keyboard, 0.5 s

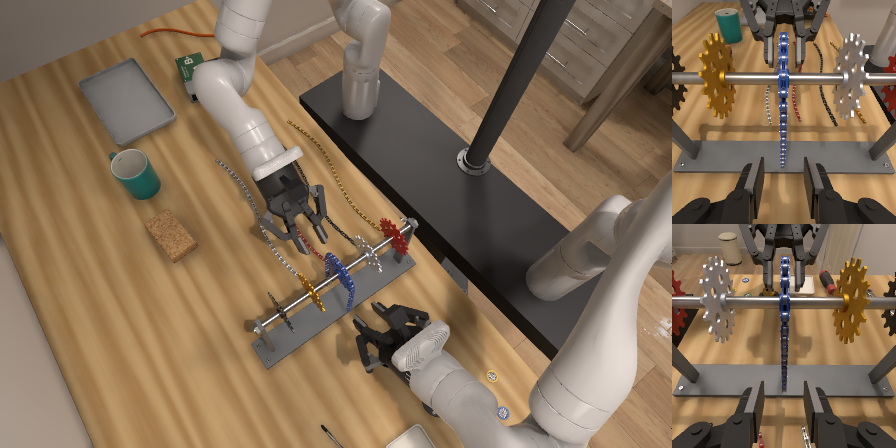R -31 747 344, 48 58 -66, -81 0 -59, 32. L 78 747 193, -48 57 66, 81 0 59, 33. Camera 908, 2 89 45, 100 -2 0

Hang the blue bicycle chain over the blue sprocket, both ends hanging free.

R> a29 r34 w39 L> d29 r34 s40
